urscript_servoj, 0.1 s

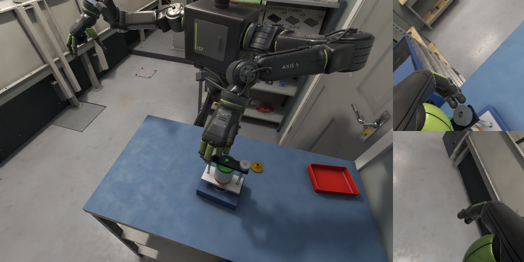R joints 63 68 -29 118 62 -108 53, 438 -375 271, -1 0 -100, 92 -39 -1, 96, tips 15 -12 123, 24 105 124, 6 106 125, -10 40 66, -21 39 60. L joints 122 57 -119 107 74 -62 59, 532 284 203, -1 1 -100, -100 -10 1, 37, tips 15 -21 124, 24 -73 126, 6 -73 125, -10 -41 64, -21 -39 58. Torso joints 457. Base. Camera 829 422 639, -57 -37 -74, -57 82 2
servoj([1.0996, 1.1866, -0.5046, 2.0632, 1.0897, -1.8881, 0.9321]) # right
rq_move(0) # right
set_thumb([0.015, -0.012, 0.123]) # right
set_index([0.024, 0.105, 0.124]) # right
set_middle([0.006, 0.106, 0.125]) # right
set_ring([-0.010, 0.040, 0.066]) # right
set_little([-0.021, 0.039, 0.060]) # right
servoj([2.1284, 1.0002, -2.0788, 1.8617, 1.2972, -1.0903, 1.0278]) # left
rq_move(156) # left
set_thumb([0.015, -0.021, 0.124]) # left
set_index([0.024, -0.073, 0.126]) # left
set_middle([0.006, -0.073, 0.125]) # left
set_ring([-0.010, -0.041, 0.064]) # left
set_little([-0.021, -0.039, 0.058]) # left
set_torso([0.457])
set_base([0.000, 0.000, 0.0000])

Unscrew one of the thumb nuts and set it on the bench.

servoj([1.0991, 1.1861, -0.5055, 2.0629, 1.0881, -1.8876, 0.9320]) # right
set_index([0.023, 0.106, 0.124]) # right
set_little([-0.021, 0.038, 0.060]) # right
servoj([2.0858, 1.0711, -2.0323, 1.7872, 1.5219, -0.9358, 0.4819]) # left
set_ring([-0.010, -0.040, 0.065]) # left
set_base([0.000, 0.000, 0.0001])
